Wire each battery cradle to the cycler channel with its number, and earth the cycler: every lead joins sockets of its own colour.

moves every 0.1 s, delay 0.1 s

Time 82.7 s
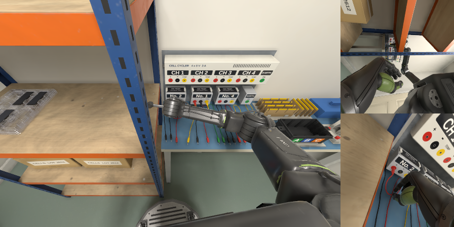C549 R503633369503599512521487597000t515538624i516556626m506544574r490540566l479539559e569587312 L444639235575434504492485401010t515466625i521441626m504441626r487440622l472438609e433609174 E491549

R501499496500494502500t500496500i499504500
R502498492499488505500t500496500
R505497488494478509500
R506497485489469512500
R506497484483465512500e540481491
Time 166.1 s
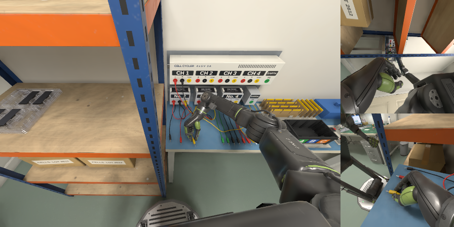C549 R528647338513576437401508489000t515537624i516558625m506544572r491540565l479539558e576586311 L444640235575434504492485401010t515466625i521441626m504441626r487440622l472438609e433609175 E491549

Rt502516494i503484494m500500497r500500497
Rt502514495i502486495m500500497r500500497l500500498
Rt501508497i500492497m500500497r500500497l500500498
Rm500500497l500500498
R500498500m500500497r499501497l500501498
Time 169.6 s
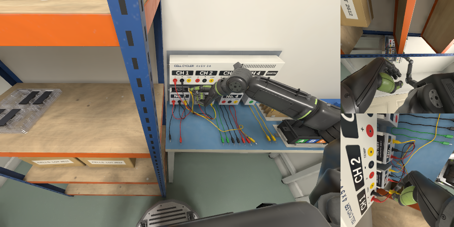C549 R524595371418522553529596505000t516537625i516558625m506545562r490543556l478542551e611567294 L444639235575434504492485401010t515466625i521441626m504441626r487440622l472438609e433609175 E491549

R502500506500507504500t501510497e481546495
R502499506500507504500t501512496i502489496e482536496
R500497506500506504500t501510497i502490497e481529499
R499497506500506503500t501508497i501491497e479527499
R499499510500505502500e480520502
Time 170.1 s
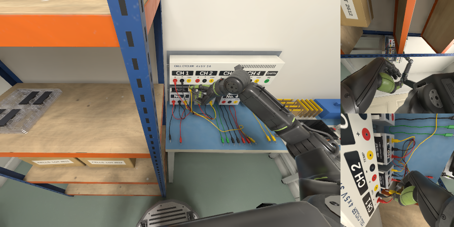C549 R525595375423517562522597501000t515537624i516558625m506545562r490543556l478542551e601589293 L444640235575434504492485401010t515466625i521441626m504441626r487440622l472438609e433609175 E491549

R499500517i501491497
R499501516
hold
hold
hold
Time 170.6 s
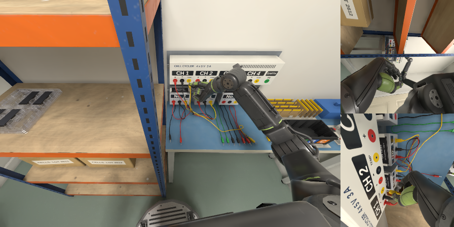C549 R525595381426516565521598500000t515537624i516559625m506545562r490543556l478542551e595594294 L444640235575434504492485401010t515466625i521441626m504441626r487440622l472438609e433609175 E491549

hold
R500499501
R500499504
R499498506
R499499506
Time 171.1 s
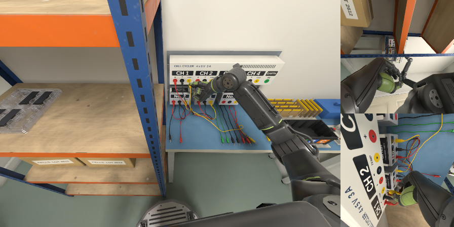C549 R525595381426516565521598500000t515537624i516559625m506545562r490543556l478542551e595594295 L444640235575434504492485401010t515466625i521441626m504441626r487440622l472438609e433609175 E491549

R500500506
R500499506
R500499505
R500499503
Rt502509497i502490496
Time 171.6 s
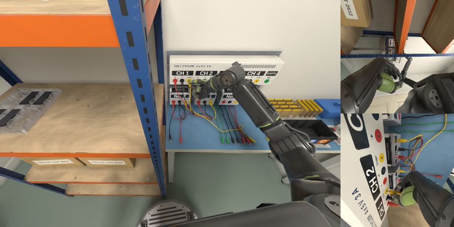C549 R525595384426516565521598500000t515537624i516559625m506545562r490543556l478542551e593593297 L444640235575434504492485401010t515466625i521441626m504441626r487440622l472438609e433609175 E491549

Rt502511497i502488496
Rt502513496i502486495
R499499502499501500500t503518494i503482493
R499499503496501501500t504524490i505475489
R499498505493502501500t504526488i505473487
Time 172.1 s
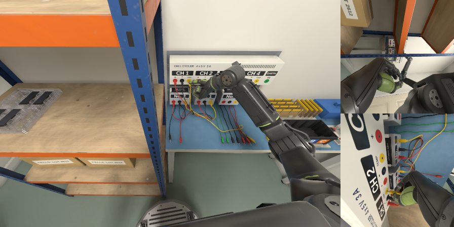C549 R525595384426516565521598500000t515538624i516558625m506545562r490543556l478542551e593593297 L444640236575434504492485401010t515466625i521441626m504441626r487440622l472438609e433609175 E491549

R499497507491502500500
R498497508490502500500
R498497509489503500500t505525489
R498497510489503500500
R497497511490503500500
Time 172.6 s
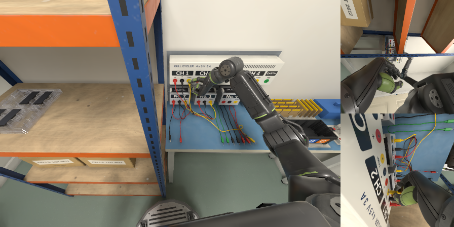C548 R525594387428526564520596482000t512540623i517559625m506545562r490543556l478542551e588590303 L444640236575434504492485401010t515466625i521441626m504441626r487440622l472438609e433609175 E491549

R496498511492502500500
R498498509495501500500t509524489
R499498508
R500498508
R501497508t511522490
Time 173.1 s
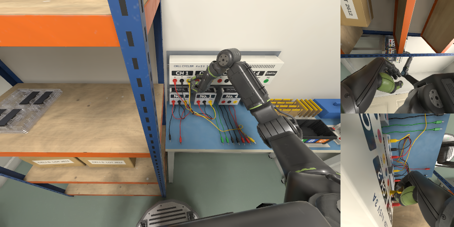C548 R524594389429535561520593470000t511541623i517560625m506545562r490543556l478542551e584586308 L444640236575434504492485401010t515466625i521441626m504441626r487440622l472438609e433609176 E491549

hold
R499497508
R498497509
Rt513521491
R497498508t507522490
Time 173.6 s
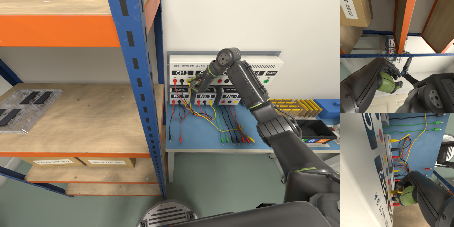C548 R524593389429535561520593469000t510542622i517561626m506545562r490543556l478542551e583586309 L444640236575434504492485401010t515466625i521441626m504441626r487440622l472438609e433609176 E491549

hold
hold
R499499503t505511496i502484495
R499499499t502500500i500499500
R499500498t502497500i500502500
R499500498t501496500i500503499
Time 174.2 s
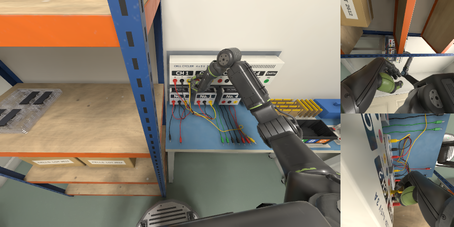C548 R524593388429534562519593470000t509542622i517562626m506545562r490543556l478542551e584586308 L444640236575434504492485401010t515466625i521441626m504441626r487440622l472438609e433609175 E491549

R500499498
R502498496
R507497489e502509494
R511498483500498500500e504514490
R511501479501487497500t501497501i499499500m500499503r500499502l500499501e509508490
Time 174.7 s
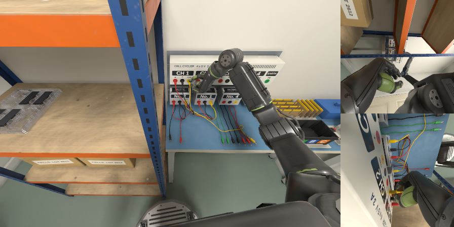C549 R526593386429534562519594470002t510539622i517565625m506545562r490543556l478542551e585588306 L444640235575434504492485401010t515466625i521441626m504441626r487440622l472438609e433609175 E491549

R509505479503475493500t503495502i499498500m500499506r500498506l501497503
R506508482506465491500t504494502r500499504l501498505
R503510485509459489500m500500505r500497504
R500510486512457489500t502497501m500501504r500499505l500500502
R497511485514457490500m500500502l500501503
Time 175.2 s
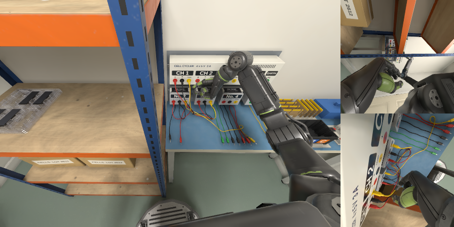C549 R529596375413540527540591493006t514533624i516563625m506544568r490541561l479539555e590588303 L444640235575434504492485401010t515466625i521441626m504441626r487440622l472438609e433609175 E491549

R495513485517458491500m500500502l500500503
R494514485520459493500m500500502r500500502
R493516484522460495500r500500501
R492517483523460497500m500500502l500500501
R491517483525461499500
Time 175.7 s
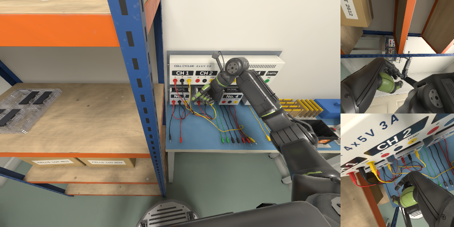C549 R527604365419554476535576554008t514531625i516563625m506544572r490540566l479539559e593588301 L444640235575434504492485401010t515466625i521441626m504441626r487440622l472438609e433609175 E491549

R490518483525461502500
R489519483525462505500m500499501
R489520483525462507500
R490521483525463510500
R490521484523462512500
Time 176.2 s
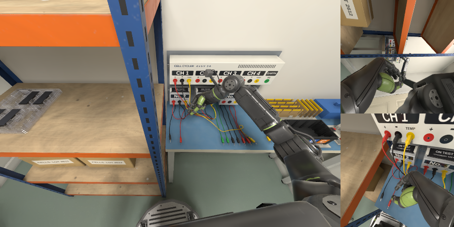C549 R522615355442568455479541589007t514531625i516563625m506544574r490540566l478539559e596594293 L444640235575434504492485401010t515466625i521441626m504441626r487440622l472438609e433609175 E491549

R489523486517460511500
R487525487510457508500
R485525488506454504500
R485524490505454502500
R486523491504456501500
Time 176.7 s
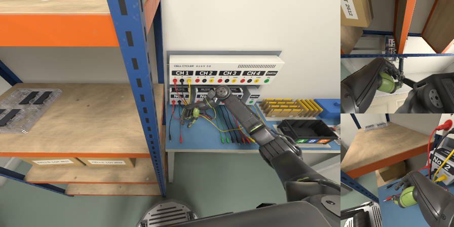C549 R517628346470573439417510554007t514531625i516563625m506543574r490540566l478539559e585599297 L444640235575434504492485401010t515466625i521441626m504441626r487440622l472438609e433609175 E491549

R488522492503460501500
R491521494503474501500
R494519496502489500500
R498512498
hold
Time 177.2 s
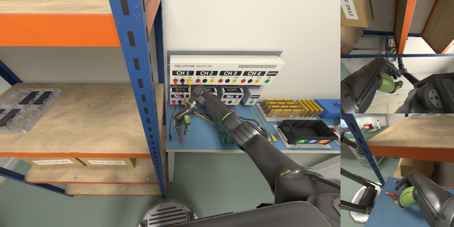C549 R513639342504576436400507502007t514531625i516563625m506543574r490540566l478539559e565595308 L444640235575434504492485401010t515466625i521441626m504441626r487440622l472438609e433609174 E491549

R501500500
R501500500500500500500
hold
hold
R499502494
